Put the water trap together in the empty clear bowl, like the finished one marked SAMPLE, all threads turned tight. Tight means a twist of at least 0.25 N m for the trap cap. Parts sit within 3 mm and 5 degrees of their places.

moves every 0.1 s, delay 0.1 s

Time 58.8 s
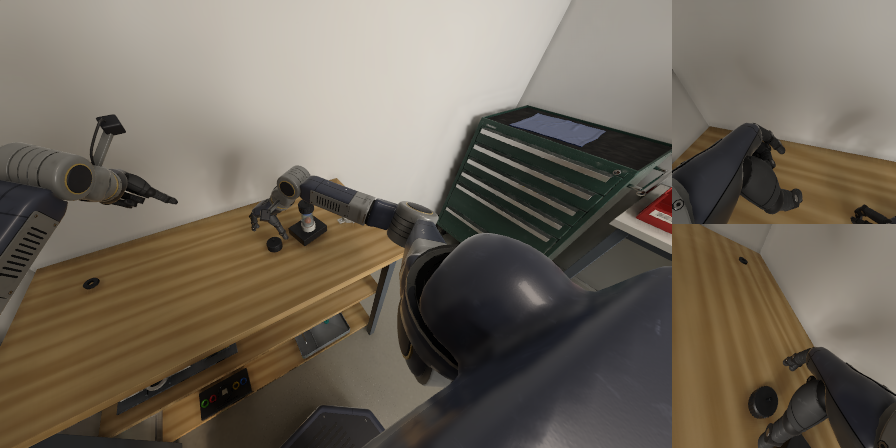C544 R448631376500600500408500538096t515488623i523604625m506605625r490540566l479539560e545590340 L396582358531582548586497449037t515489625i515418625m507457574r490460566l479461559e393569247 E459544

R501501499t500511501i500488501m500488500
R500507499t500513501i500488500m500488500
R500514499t500512500i500490500m500495500
R501520499500499500500t500505500i500496500m500495500
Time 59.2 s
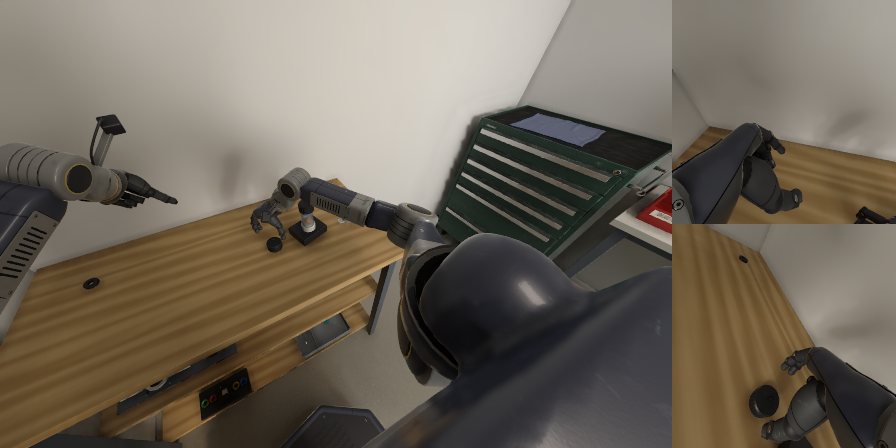C544 R448633376500600500408500538076t515501624i523591625m506592625r490540566l479539560e545591340 L396582358531582548586497449037t515489625i515418625m507457574r490460566l479461559e393569247 E459544

R501522500t500505500i500496500m500495500
R501521500t500501500i501500500m500499500
R500516499t500508500i500497500m500498500r500500499l500500499
R500511499t500503500i500497500m500497500r501500500l501500500e498501499
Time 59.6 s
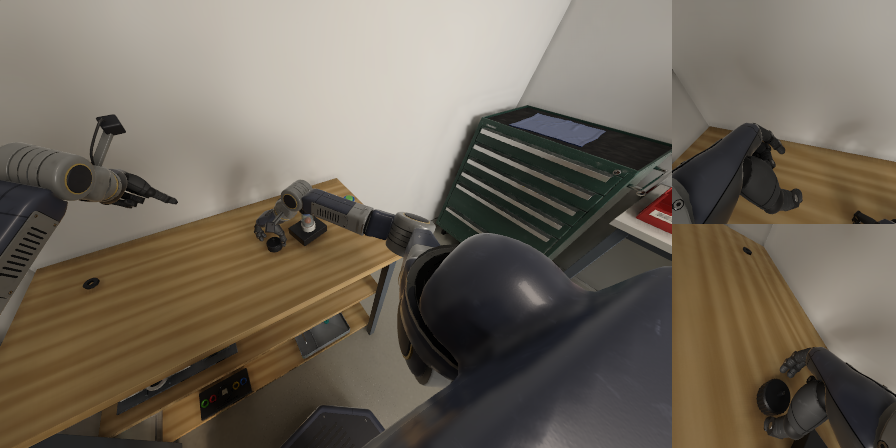C544 R448643376500600500407500537066t515506624i524587626m506588625r490540566l479539560e544595337 L396582358531582548586497449037t515489625i515418625m507457574r490460566l479461559e393569247 E459544

R501506499t500504500i500495500m500495500e498499501
R501502499t500504500i500495500m500495500
Ri500495500m500495500r499500500
Rt500504500i500495500m500495500r499500500
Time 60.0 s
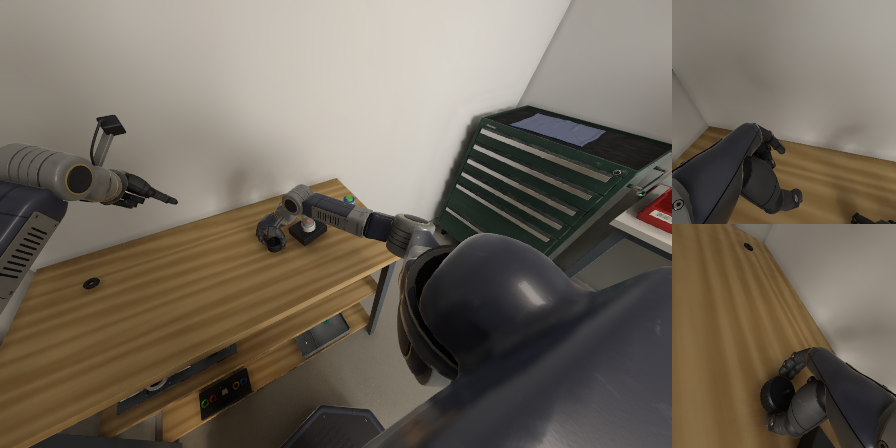C544 R448646376500600500407500537055t515512624i524581626m506583625r491540566l479539560e545596337 L396582358531582548586497449037t515489625i515418625m507457574r490460566l479461559e393569247 E459544

Rt500504500i500495500m500495500
Rt500504500i500495500m500495500
Rt500504500i500495500m500495500
Rt500499500i500500499m500495500
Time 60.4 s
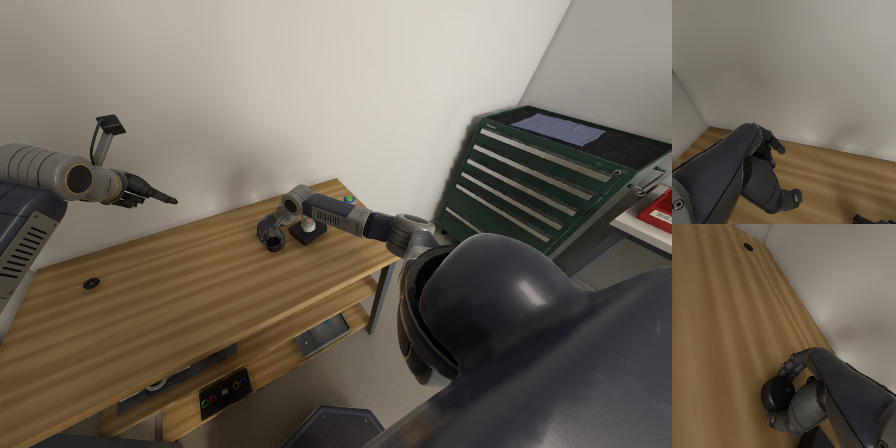C544 R448646376500600500407500537046t515515625i524576626m506577626r490540566l479539560e545596337 L396582358531582548586497449037t515489625i515418625m507457574r490460566l479461559e393569247 E459544

Rt500505499i499497499m500498499
Rt501519497i499491499m500493498r500501498l500500498
Rt502531493i499485498m500488496r500500497l500500497
Rt503533491i499483497m500485495r500500497
